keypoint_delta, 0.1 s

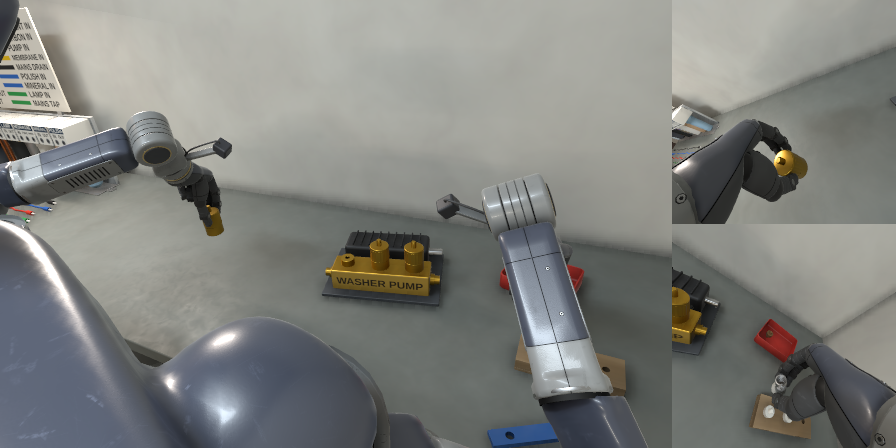R 242 467 532, 0 100 0, 64 0 77, 15, tips 15 32 124, 24 61 125, 7 61 125, -10 42 56, -22 41 51. L -308 416 783, 0 100 0, 3 0 -100, 30, tips 16 -25 124, 24 -70 125, 7 -70 125, -10 -43 56, -22 -41 51. Base. Camera 594, -6 51 86, 99 11 0

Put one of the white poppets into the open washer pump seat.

R463492527509500510489500489t501512496i499495498m500494498r500501499l501500500 L500500500499499515500499485t501484496i499508498m500506498r500500500l501500500 B500500500
